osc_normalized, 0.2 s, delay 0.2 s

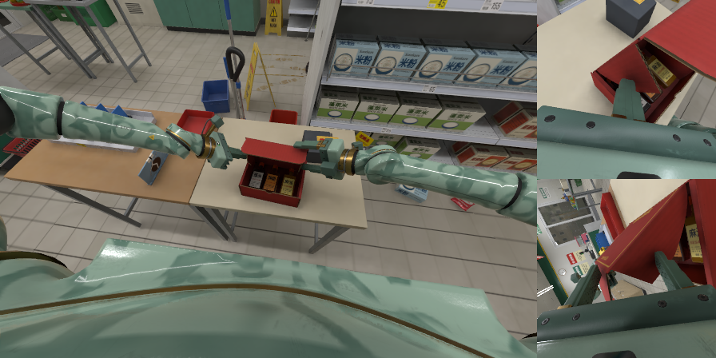R 451 -52 1016, 36 82 -44, -18 -40 -90, 80. L 468 138 972, 38 -67 -64, -87 -49 0, 0. Base. Camera 105 8 1450, 51 6 -86, 13 -99 0

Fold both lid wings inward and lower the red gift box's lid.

[0.000, 0.000, 0.000, 0.000, 0.000, 0.000, -0.45, 0.000, 0.000, 0.000, 0.000, 0.000, 0.000, 1.00, 0.000, 0.000, 0.000]
